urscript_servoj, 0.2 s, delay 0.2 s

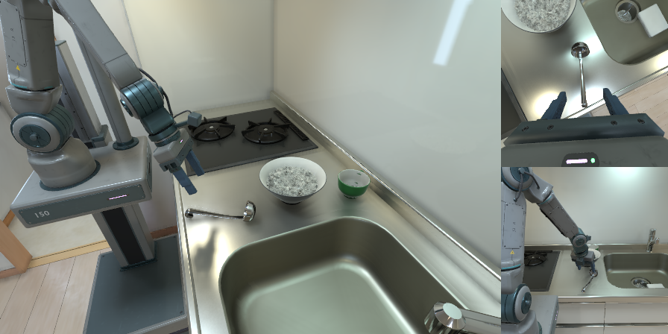R joints -84 15 -33 132 -142 -18 131, 306 360 136, 18 32 -93, 93 -37 5, 70. Torso joints 544. Camera 844 354 526, -79 22 -57, 30 95 -5
servoj([-1.4746, 0.2594, -0.5816, 2.2980, -2.4857, -0.3112, 2.2844])
rq_move(93)
set_torso([0.544])

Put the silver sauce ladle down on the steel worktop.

servoj([-1.4922, 0.2060, -0.5949, 2.3106, -2.4916, -0.2811, 2.2833])
